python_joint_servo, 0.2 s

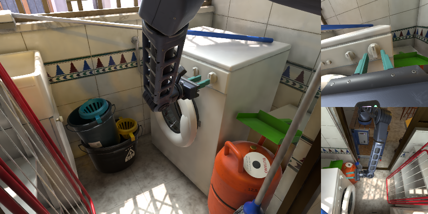R joints -23 72 -22 83 -74 75 -29, 957 -179 774, 16 -99 0, -99 -16 0, 35. Camera 377 308 1123, 75 -38 -54, -46 -89 -2
arm.servo_j([-0.409, 1.261, -0.382, 1.451, -1.289, 1.307, -0.514])
arm.gripper.move(0.035)

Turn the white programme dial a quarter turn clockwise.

arm.servo_j([-0.400, 1.266, -0.385, 1.445, -1.293, 1.300, -0.514])
